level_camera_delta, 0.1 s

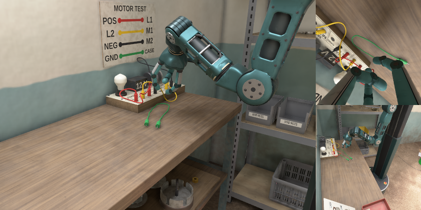R 26 256 894, -26 93 26, -32 17 -93, 32, tips 0 30 106, 19 11 152, -19 11 152. Base. Camera 359, 0 34 94, 100 -1 0

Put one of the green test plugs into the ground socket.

R492505479480501502501t500500500i501501500m500500500 B500500500
